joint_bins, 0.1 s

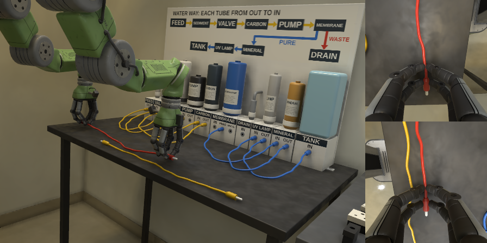R joints -14 -17 43 65 37 -110 50, 434 -101 35, 0 3 -100, 100 0 0, 0, tips 19 -9 147, 18 7 148, -18 11 146, -18 -13 146. L joints 27 -3 31 63 145 112 112, 449 380 35, 0 -3 -100, -100 6 -1, 0, tips 19 7 147, 18 -10 148, -18 -11 146, -18 13 146. Torso joints 847. Base. Camera -276 -756 351, 75 63 -21, 66 -75 9

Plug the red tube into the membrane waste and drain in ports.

128 125 141 129 140 109 132 0 128 128 128 128 128 128 128 128 128 128 128 128 126 122 142 133 116 149 112 0 128 128 128 128 128 128 128 128 128 128 128 128 128 128 128 128
